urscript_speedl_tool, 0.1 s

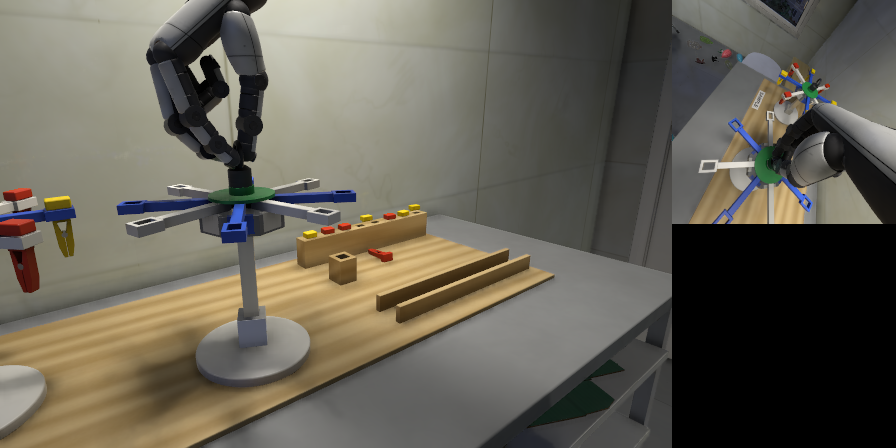R -117 52 485, 19 98 7, -89 20 -41, 0, tips 21 55 176, 33 75 177, 11 75 176, -14 60 79, -31 60 72. Base. Camera 329, 0 29 96, 100 2 0

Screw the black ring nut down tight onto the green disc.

speedl(in_tool([-0.008, -0.006, 0.002, 0.00, 0.30, 1.47]), a=5)
rq_move(254)
set_thumb([0.000, 0.000, 0.000])
set_index([0.000, 0.000, 0.000])
set_middle([0.000, 0.000, 0.000])
set_ring([0.000, 0.000, 0.000])
set_little([0.000, 0.000, 0.000])
set_base([0.000, 0.000, 0.00])
